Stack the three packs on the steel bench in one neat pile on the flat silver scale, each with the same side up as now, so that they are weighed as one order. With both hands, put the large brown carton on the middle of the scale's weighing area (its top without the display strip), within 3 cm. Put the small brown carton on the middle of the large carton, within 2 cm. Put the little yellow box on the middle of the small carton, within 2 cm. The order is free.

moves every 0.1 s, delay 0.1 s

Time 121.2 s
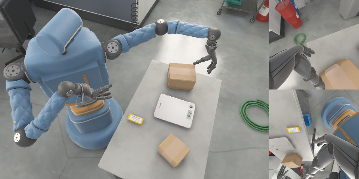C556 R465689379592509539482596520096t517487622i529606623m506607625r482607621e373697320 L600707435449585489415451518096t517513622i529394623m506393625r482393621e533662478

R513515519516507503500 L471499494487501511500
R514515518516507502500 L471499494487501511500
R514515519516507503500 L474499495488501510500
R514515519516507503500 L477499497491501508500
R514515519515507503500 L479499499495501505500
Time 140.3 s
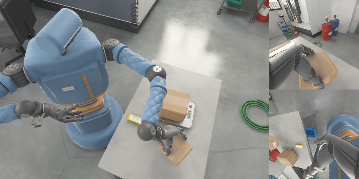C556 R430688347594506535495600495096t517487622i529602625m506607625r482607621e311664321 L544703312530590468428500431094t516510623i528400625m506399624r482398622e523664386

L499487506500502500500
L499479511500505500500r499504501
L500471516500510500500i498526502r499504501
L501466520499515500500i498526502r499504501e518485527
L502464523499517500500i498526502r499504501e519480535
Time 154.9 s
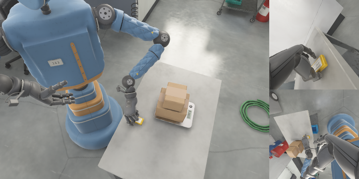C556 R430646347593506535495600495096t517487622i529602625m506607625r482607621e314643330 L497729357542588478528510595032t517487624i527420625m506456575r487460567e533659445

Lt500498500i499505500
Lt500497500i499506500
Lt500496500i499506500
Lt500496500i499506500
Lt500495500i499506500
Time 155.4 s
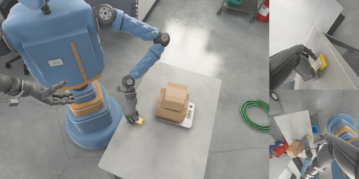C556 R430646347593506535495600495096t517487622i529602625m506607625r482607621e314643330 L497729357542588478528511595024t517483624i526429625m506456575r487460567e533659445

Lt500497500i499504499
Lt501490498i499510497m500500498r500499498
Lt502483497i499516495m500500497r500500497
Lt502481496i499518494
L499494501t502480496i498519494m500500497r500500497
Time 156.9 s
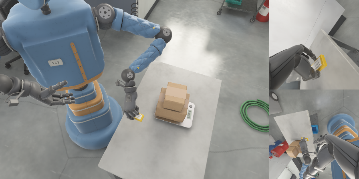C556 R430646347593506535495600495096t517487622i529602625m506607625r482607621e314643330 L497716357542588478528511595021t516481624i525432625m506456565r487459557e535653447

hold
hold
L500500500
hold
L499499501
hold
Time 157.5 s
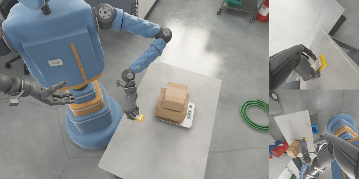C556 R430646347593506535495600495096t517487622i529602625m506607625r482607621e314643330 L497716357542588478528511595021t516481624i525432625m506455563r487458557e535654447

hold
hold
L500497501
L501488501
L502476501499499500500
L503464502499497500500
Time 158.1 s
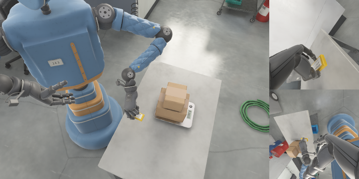C556 R430646347593506535495600495096t517487622i529602625m506607625r482607621e314643330 L498711357542588478528511595021t516481624i525432625m506455563r487458557e536651448

L505455503500497500500e505479502
L506450503500497500500e505476502
L508449503500496500500
L513450505500496500500
L521453507501496500500
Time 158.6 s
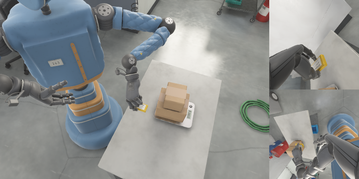C556 R430646347593506535495600495096t517487622i529602625m506607625r482607621e314643330 L503686359543588480521511597021t516481624i525432625m506455563r487458557e538640452

L530461510500496500500
L538470512500496500500
L545481514500497500500
L548490515500497499500
L549497515500496499500
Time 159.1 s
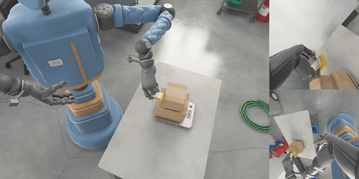C556 R430646347593506535495600495096t517487622i529602625m506607625r482607621e314643330 L524672365544588484515511598021t516481624i525432625m506455563r487458557e537632469

L548501515500496500500
L543505514
L536508512
L525509508500499499500
L514509505
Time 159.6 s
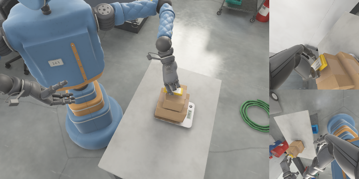C556 R430646347593506535495600495096t517487622i529602625m506607625r482607621e314643330 L546676372545588485511511599021t516481624i525432625m506455563r487458557e534630480

L507508503
L504507502
L501504502
hold
hold
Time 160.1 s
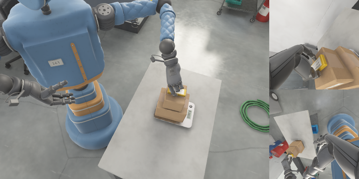C556 R430646347593506535495600495096t517487622i529602625m506607625r482607621e314643330 L549679373545588486511511599021t516481624i525432625m506455563r487458557e534630480

hold
hold
hold
hold
L498497500
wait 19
Lt505480496r500499500
hold
hold
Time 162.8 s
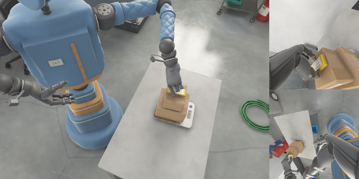C556 R430646347593506535495600495096t517487622i529602625m506607625r482607621e314643330 L549679373545588486511511599022t517482624i525432625m506455563r486457556e534630480

hold
hold
L499499500
L499500500t503485497i499514496
Lt501495499i500505499
Lt500501500i500499500
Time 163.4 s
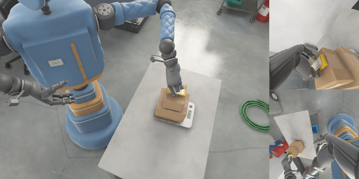C556 R430646347593506535495600495096t517487622i529602625m506607625r482607621e314643330 L549680372545588486511511599022t517482624i525432625m506455563r486457557e534630480

Lt500501500i500499500
Lt500502500i500498500
L499499501t500502500i500498500
Lt501506500i501493500m500500502r500501502
Lt500511500i501488500m500501506r500501505
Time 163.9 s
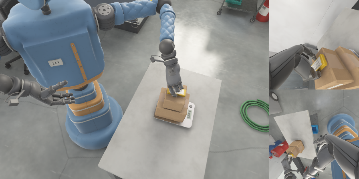C556 R430646347593506535495600495096t517487622i529602625m506607625r482607621e314643330 L549679372545588486511511599026t517484623i526428625m506455563r486457557e534630480

Lt500512500i501490500m500502507r500501505
Lt500511500m500501507r500501505
Lm500500506r500501505
Lr500501504
L499498501t502507499i501496500r500501503
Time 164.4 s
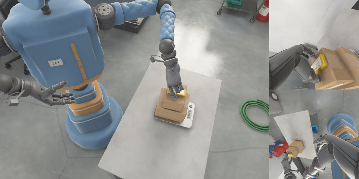C556 R430646347593506535495600495096t517487622i529602625m506607625r482607621e314643330 L549679372545588486511510599042t516496624i527417625m506457573r487459564e534630480

L499493502t502513499i501490500
L500486502t502517498i501485500m500500501
L500478503t500514498i501486500
L501474505t499506499i501487498
L504467509
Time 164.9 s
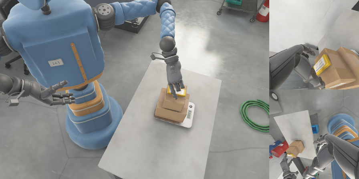C556 R430646347593506535495600495096t517487622i529602625m506607625r482607621e314643330 L549673373545588486511511599069t517514621i528400625m506457575r487460566e533629482

L508464514t500498501
L510466518
L511471520
L509478517e496501510
L506485512
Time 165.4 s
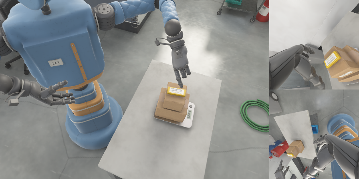C556 R430646347593506535495600495096t517487622i529602625m506607625r482607621e314643330 L554657382545588486511511599071t517513622i529395623m506457575r487460566e530627489

L502492506
hold
hold
hold
hold
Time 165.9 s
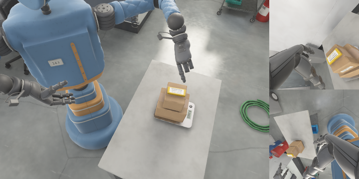C556 R430646347593506535495600495096t517487622i529602625m506607625r482607621e314643330 L556654384545588486511511599070t517513622i529395623m506457575r487460566e529627490

hold
hold
hold
hold
hold
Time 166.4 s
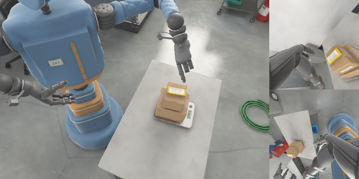C556 R430646347593506535495600495096t517487622i529602625m506607625r482607621e314643330 L556654384545588486511511599070t517513622i529395623m506457575r487460566e530627490

hold
hold
hold
hold
hold
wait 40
done
